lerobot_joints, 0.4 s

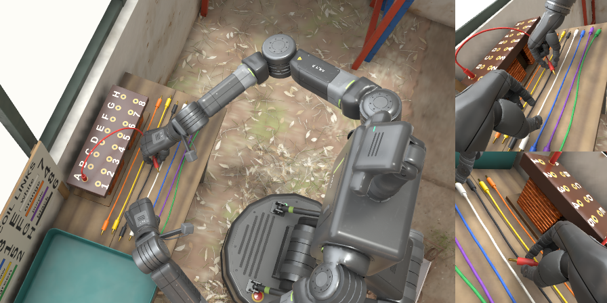R joints 72 27 -84 87 53 -48 41, 557 -13 39, -4 14 -99, 87 49 3, 1, tips 15 35 125, 16 58 126, 7 44 64, -10 42 57, -22 41 52. L joints 37 34 -24 101 67 -74 -10, 502 147 95, -4 -25 -97, -71 69 -14, 9, tips 15 -31 125, 15 -64 126, 6 -44 74, -10 -40 66, -21 -39 59. Torso joints 256. Base. Camera 341 439 1509, 1 -35 -94, -94 -32 10
{"right_j1.pos": 72.1, "right_j2.pos": 26.9, "right_j3.pos": -84.2, "right_j4.pos": 86.6, "right_j5.pos": 53.1, "right_j6.pos": -48.1, "right_j7.pos": 40.5, "right_grip.pos": 1, "right_thumb_x.pos": 15.0, "right_thumb_y.pos": 34.8, "right_thumb_z.pos": 124.7, "right_index_x.pos": 15.8, "right_index_y.pos": 57.6, "right_index_z.pos": 125.6, "right_middle_x.pos": 6.8, "right_middle_y.pos": 44.4, "right_middle_z.pos": 63.9, "right_ring_x.pos": -9.7, "right_ring_y.pos": 41.7, "right_ring_z.pos": 56.7, "right_little_x.pos": -21.5, "right_little_y.pos": 41.0, "right_little_z.pos": 51.7, "left_j1.pos": 36.5, "left_j2.pos": 34.0, "left_j3.pos": -23.9, "left_j4.pos": 101.1, "left_j5.pos": 67.0, "left_j6.pos": -73.5, "left_j7.pos": -10.3, "left_grip.pos": 9, "left_thumb_x.pos": 15.0, "left_thumb_y.pos": -30.6, "left_thumb_z.pos": 124.6, "left_index_x.pos": 15.3, "left_index_y.pos": -64.3, "left_index_z.pos": 125.9, "left_middle_x.pos": 6.4, "left_middle_y.pos": -44.0, "left_middle_z.pos": 74.1, "left_ring_x.pos": -9.8, "left_ring_y.pos": -40.3, "left_ring_z.pos": 65.9, "left_little_x.pos": -21.2, "left_little_y.pos": -38.9, "left_little_z.pos": 59.4, "t1.pos": 256.3, "forward.pos": 0.0, "left.pos": 0.0, "turn_left.pos": 0.0}

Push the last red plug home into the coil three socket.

{"right_j1.pos": 72.8, "right_j2.pos": 27.3, "right_j3.pos": -83.8, "right_j4.pos": 87.9, "right_j5.pos": 53.6, "right_j6.pos": -49.4, "right_j7.pos": 40.9, "right_grip.pos": 0, "right_thumb_x.pos": 16.0, "right_thumb_y.pos": 48.3, "right_thumb_z.pos": 120.6, "right_index_x.pos": 17.7, "right_index_y.pos": 44.8, "right_index_z.pos": 121.9, "right_middle_x.pos": 6.7, "right_middle_y.pos": 45.1, "right_middle_z.pos": 63.1, "right_ring_x.pos": -10.6, "right_ring_y.pos": 42.4, "right_ring_z.pos": 55.5, "right_little_x.pos": -21.2, "right_little_y.pos": 41.0, "right_little_z.pos": 51.6, "left_j1.pos": 36.5, "left_j2.pos": 34.0, "left_j3.pos": -23.9, "left_j4.pos": 101.1, "left_j5.pos": 66.9, "left_j6.pos": -73.5, "left_j7.pos": -10.3, "left_grip.pos": 9, "left_thumb_x.pos": 14.9, "left_thumb_y.pos": -30.8, "left_thumb_z.pos": 124.5, "left_index_x.pos": 15.1, "left_index_y.pos": -64.7, "left_index_z.pos": 125.9, "left_middle_x.pos": 6.4, "left_middle_y.pos": -43.2, "left_middle_z.pos": 73.4, "left_ring_x.pos": -9.9, "left_ring_y.pos": -40.6, "left_ring_z.pos": 65.1, "left_little_x.pos": -20.5, "left_little_y.pos": -39.4, "left_little_z.pos": 58.6, "t1.pos": 256.2, "forward.pos": -0.2, "left.pos": -0.2, "turn_left.pos": 0.0}
